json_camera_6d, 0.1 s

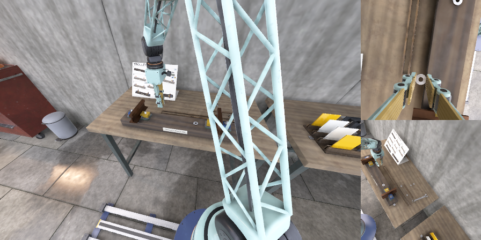R -134 -119 825, 1 74 68, -19 66 -72, 27. Base. Head -20 42. Camera 597, 0 -75 -66
{"arm": {"position": [-0.134, -0.119, 0.825], "rotation": [0.981, 0.119, -0.151, -0.191, 0.665, -0.722], "gripper": 0.027}, "base": [0.000, 0.000, 0.000], "head": [-0.344, 0.727]}

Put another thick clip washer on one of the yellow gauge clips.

{"arm": {"position": [-0.183, -0.105, 0.796], "rotation": [0.982, 0.128, -0.142, -0.191, 0.652, -0.734], "gripper": 0.000}, "base": [0.000, 0.000, 0.000], "head": [-0.343, 0.727]}
